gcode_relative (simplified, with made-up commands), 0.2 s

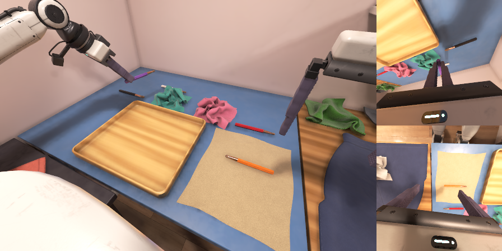R 436 -68 188, 0 0 -100, 0 100 0, 128. L 497 533 137, 58 -10 -81, 17 99 0, 12. Base. Head 32 42. Camera 141 44 398, 63 39 -67, 53 -85 0

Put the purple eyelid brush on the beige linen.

T2 G91 G1 X-1.7 Y-36.7 Z-3.4 A0.1 B0.0 C-6.7 S9.1
